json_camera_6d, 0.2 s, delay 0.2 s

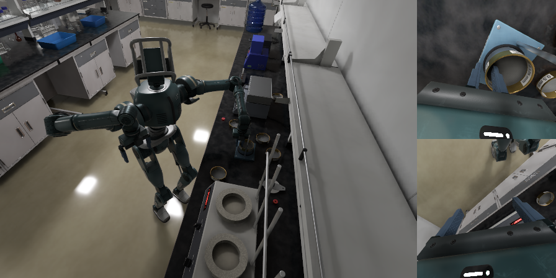R -320 61 977, -4 73 69, 67 -49 56, 110. L 207 38 1442, -3 73 68, 100 5 -1, 24. Base. Camera 1070, 4 -73 -69
{"right": {"position": [-0.320, 0.061, 0.977], "rotation": [-0.740, -0.482, 0.469, 0.671, -0.490, 0.557], "gripper": 0.110}, "left": {"position": [0.207, 0.038, 1.442], "rotation": [0.042, -0.682, 0.730, 0.999, 0.049, -0.012], "gripper": 0.024}, "base": [0.000, 0.000, 0.000]}

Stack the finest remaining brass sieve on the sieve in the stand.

{"right": {"position": [-0.320, 0.061, 0.977], "rotation": [-0.740, -0.482, 0.469, 0.671, -0.490, 0.557], "gripper": 0.110}, "left": {"position": [0.207, 0.027, 1.432], "rotation": [0.041, -0.683, 0.729, 0.999, 0.047, -0.013], "gripper": 0.024}, "base": [0.000, 0.000, 0.000]}
